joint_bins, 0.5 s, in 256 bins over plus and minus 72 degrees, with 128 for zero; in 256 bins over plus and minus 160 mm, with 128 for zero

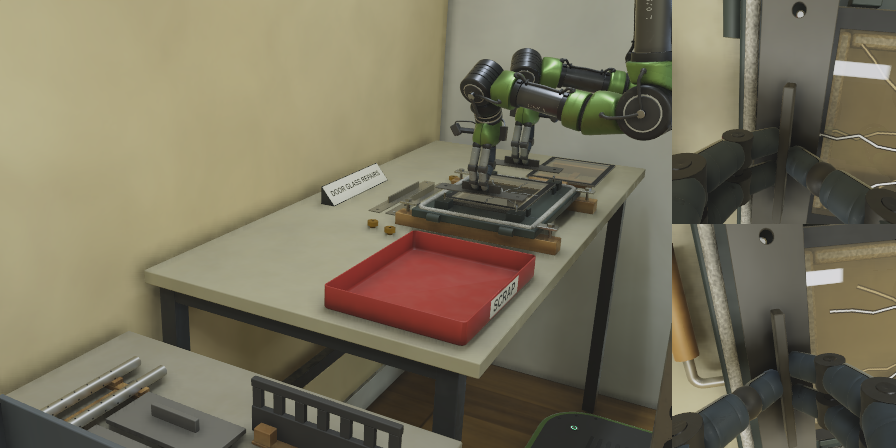R joints -22 -11 110 -33 -110 -77, 370 -152 119, 0 11 -99, 0 99 11, 0, tips 0 -8 144, 12 8 146, -12 9 146. L joints -7 -14 113 33 -94 100, 368 142 120, 0 11 -99, 0 -99 -11, 0, tips 0 8 144, 12 -9 146, -12 -8 146. Torso joints 815. Base. Camera -195 1729 578, 48 -81 -32, -86 -51 2

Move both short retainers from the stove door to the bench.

146 139 118 126 138 112 0 128 128 128 128 128 128 128 128 128 144 142 115 129 119 116 0 128 128 128 128 128 128 128 128 128 128 128 128 128
